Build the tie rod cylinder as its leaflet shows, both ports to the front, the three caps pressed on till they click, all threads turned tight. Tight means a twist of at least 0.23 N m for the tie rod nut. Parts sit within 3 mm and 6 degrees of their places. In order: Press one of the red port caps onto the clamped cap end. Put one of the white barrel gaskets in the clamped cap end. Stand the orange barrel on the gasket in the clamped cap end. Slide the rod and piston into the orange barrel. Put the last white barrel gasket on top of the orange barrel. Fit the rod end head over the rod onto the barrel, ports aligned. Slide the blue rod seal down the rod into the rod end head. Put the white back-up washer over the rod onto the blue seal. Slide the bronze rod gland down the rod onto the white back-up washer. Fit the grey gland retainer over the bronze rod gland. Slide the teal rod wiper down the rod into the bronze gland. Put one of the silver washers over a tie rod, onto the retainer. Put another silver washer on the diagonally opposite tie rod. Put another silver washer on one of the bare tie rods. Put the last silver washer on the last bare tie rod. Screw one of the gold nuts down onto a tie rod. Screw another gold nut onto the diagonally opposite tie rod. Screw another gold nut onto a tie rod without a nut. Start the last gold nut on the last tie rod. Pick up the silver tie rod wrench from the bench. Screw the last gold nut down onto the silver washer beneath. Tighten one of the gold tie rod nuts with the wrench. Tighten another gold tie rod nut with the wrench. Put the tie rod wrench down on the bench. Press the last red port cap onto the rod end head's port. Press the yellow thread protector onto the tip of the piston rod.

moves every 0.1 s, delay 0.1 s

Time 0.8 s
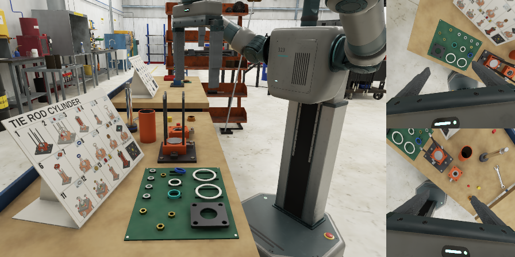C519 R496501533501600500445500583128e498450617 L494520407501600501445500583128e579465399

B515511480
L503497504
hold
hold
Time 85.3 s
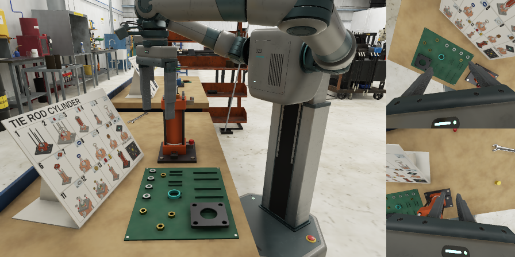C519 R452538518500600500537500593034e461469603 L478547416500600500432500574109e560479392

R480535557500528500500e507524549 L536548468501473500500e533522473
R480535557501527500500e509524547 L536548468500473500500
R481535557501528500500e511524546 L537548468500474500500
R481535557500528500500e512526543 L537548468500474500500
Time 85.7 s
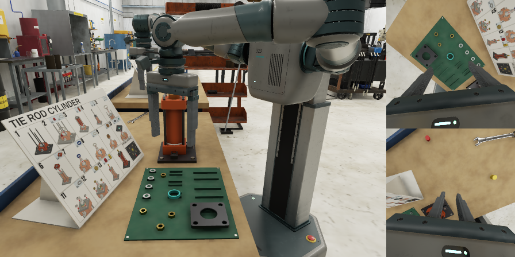C519 R446550536500600500563500578034e464476619 L488562405500600500414500551109e571486383

R480536557500528500500 L536548468500474500500
R480535557500527501500 L536548468500473500500
R480536557501527501500 L536548468500473500500
R480535557501528501500 L536547468500474500500
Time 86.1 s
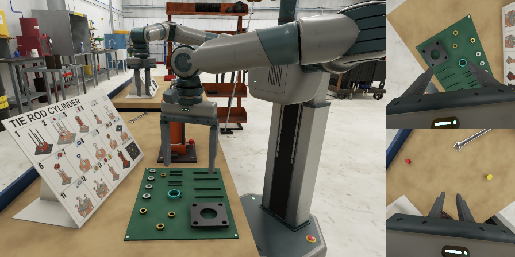C519 R439561553500600499583500556034e469485633 L499578395500600500403500524109e581493377

R480535557501528500500 L534544470500476500500
R481535557500528500500e519521531 L530539474500479500500
R481536557500527500500 L520526482500485501500
R480535557500527501500 L512514490
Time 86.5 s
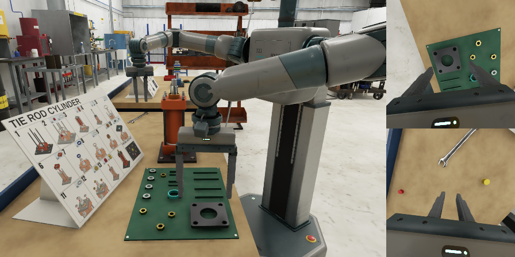C519 R433573571501600500596500528034e475493644 L509591387500600500400500500109e590500373

R480535557500528501500
R480536558501528500500
R480536557501528500500
R480535557501527500500 L501500500
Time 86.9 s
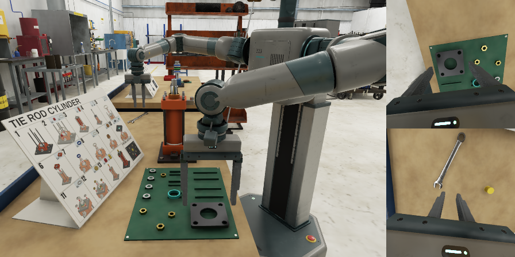C519 R426584589501600500600499498034e481500652 L510592386500600500400500497109e591501373

R482532553501526501500
R484528547500523501500
R490519533500516501500
hold
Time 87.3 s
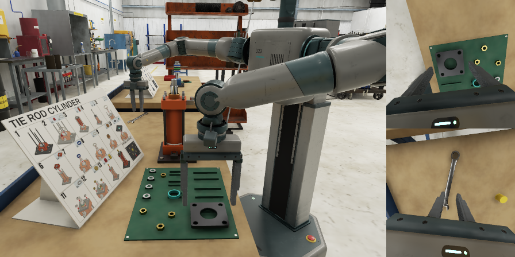C519 R420594604501600499596499473034e485504656 L510592386500600500400500497109e591501373

hold
hold
hold
hold
hold
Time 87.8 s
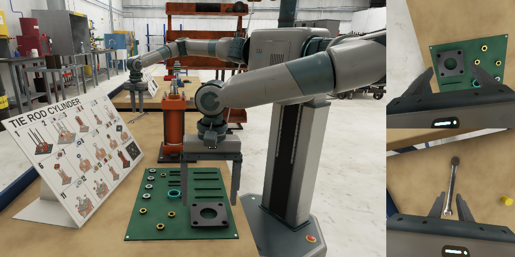C519 R420595606500600500595500470034e485504656 L510592386500600500400500497109e591501373

hold
R501498499
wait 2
L501511499
L501522499e492508502
L501527499e491513502
L501524499e492511502
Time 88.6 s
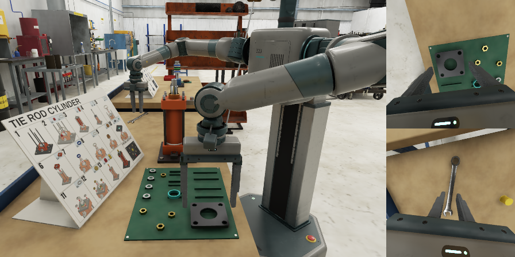C519 R420595606500600500595500470034e485504656 L510596386500600500400500497109e590503373

L501515500
hold
hold
hold
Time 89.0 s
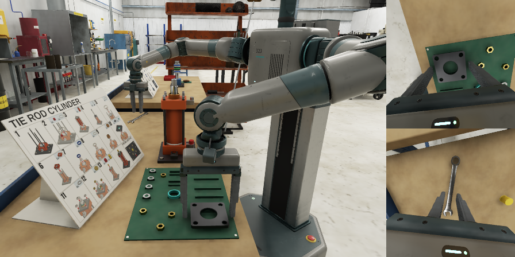C519 R420595606500600500595500470034e485504656 L510601386500600500400500497109e589504373

L501500500500500500460
L501500500500500500460
L501500500500500500460
hold
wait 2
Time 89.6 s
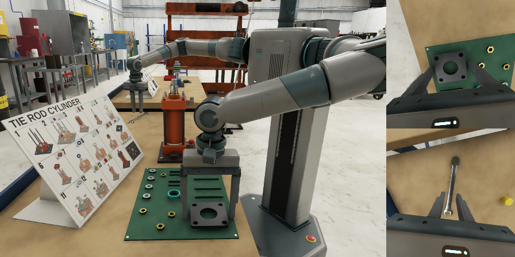C519 R420595606500600500595500470034e485504656 L510601386500600500400500497091e589505373

L501499499500500500460
L501499499500500500490
L501499499500500500490
L501499500500500500490
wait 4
L500482506500503500500
